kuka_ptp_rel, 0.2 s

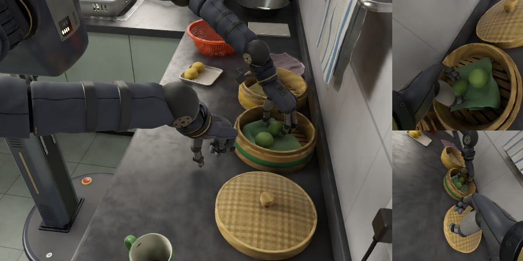R joints 106 67 -117 100 115 -44 -35, 527 -291 152, 0 0 -100, 58 82 0, 33, tips 15 23 124, 24 70 125, 7 71 125, -10 40 66, -21 39 60. L joints 84 2 -114 45 94 -33 13, 705 -36 47, 0 0 -100, -82 57 0, 39, tips 15 -19 125, 24 -73 126, 7 -74 126, -10 -43 57, -22 -41 52. Torso joints 690. Base. Camera 562 -817 648, -9 77 -63, 99 12 0

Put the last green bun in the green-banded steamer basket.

R: PTP_REL {A1 -0.12, A2 0.03, A3 -0.05, A4 0.06, A5 -0.07, A6 0.18, A7 -0.03}
R: GRIP(32.8)
L: PTP_REL {A1 1.95, A2 0.63, A3 -0.47, A4 1.89, A5 0.47, A6 -0.71, A7 1.08}
L: GRIP(45.7)
L: SET_thumb({thumb_x -0.2, thumb_y 3.0, thumb_z 0.2})
L: SET_index({index_x 0.1, index_y -3.5, index_z 0.1})
L: SET_middle({middle_x 0.0, middle_y -3.0, middle_z 0.2})
SET_torso({t1 1.4})
